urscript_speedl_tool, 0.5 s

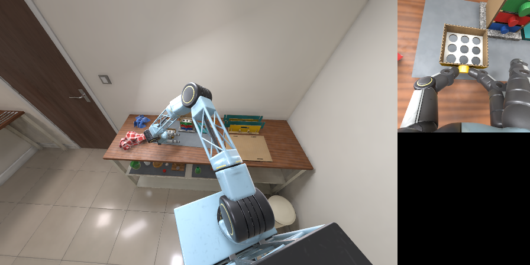R -288 915 760, 14 80 58, 99 -9 -12, 18, tips 0 -22 175, 30 108 170, 0 19 178, -30 112 167. Camera 1780, 0 74 67, 100 0 0

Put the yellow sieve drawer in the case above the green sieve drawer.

speedl(in_tool([0.075, 0.196, -0.076, -0.02, -0.24, 0.04]), a=5)
rq_move(251)
set_thumb([0.000, 0.026, -0.016])
set_index([0.000, 0.000, -0.001])
set_middle([0.000, -0.037, -0.027])
set_ring([0.000, -0.022, 0.013])
